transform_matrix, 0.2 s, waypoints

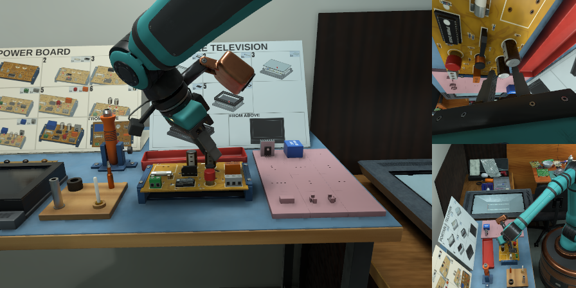R 665 232 58, 21 -49 -84, 92 40 0, 30. Camera 59 294 283, 94 -12 -33, -13 -99 -2
matrix: -0.333 0.919 0.214 0.665 0.775 0.395 -0.492 0.232 -0.537 0.002 -0.844 0.058; gripper: 0.030

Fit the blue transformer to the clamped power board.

matrix: -0.350 0.910 0.224 0.665 0.768 0.415 -0.488 0.230 -0.537 0.001 -0.844 0.074
